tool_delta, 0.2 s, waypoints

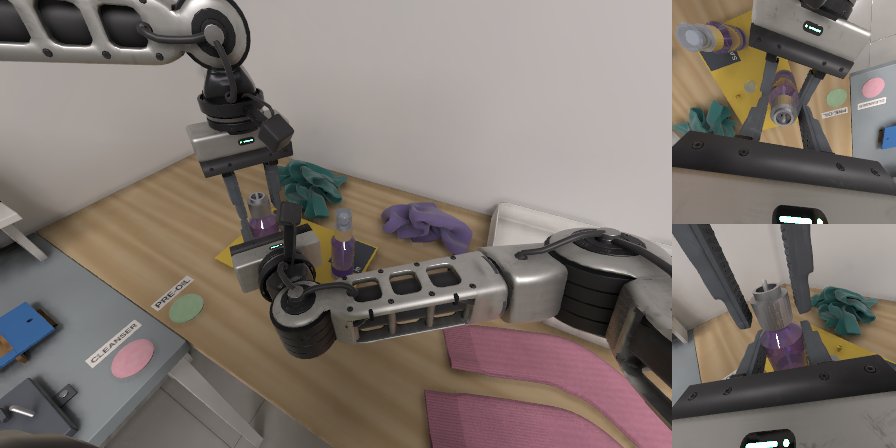R -121 288 322, -43 15 89, 90 0 43, 43. L -115 238 309, 0 100 0, -86 0 -51, 41. Base. Head 15 42. Camera 1290, 0 67 74, 100 0 0

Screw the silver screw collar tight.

R500500500499500500490 L501500500500500496500 B500500500 E500499
